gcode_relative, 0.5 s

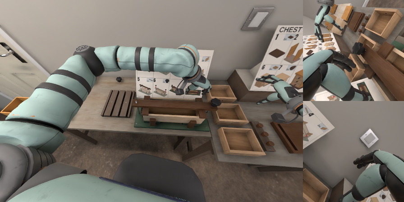R 493 -360 218, 57 8 -82, 81 11 58, 81, tips 13 -10 103, 18 89 104, 3 90 105. L 456 -107 199, 27 3 -96, -12 99 -1, 58, tips 13 -4 105, 17 -74 106, 3 -75 106. Base. Head 12 48. Camera 129 15 549, 56 14 -81, 21 -98 -3

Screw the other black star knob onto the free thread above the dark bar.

T1 G91 G1 X-0.1 Y-0.4 Z-0.1
T2 G91 G1 X23.3 Y115.3 Z4.0 A0.2 B0.0 C7.5 S57.9
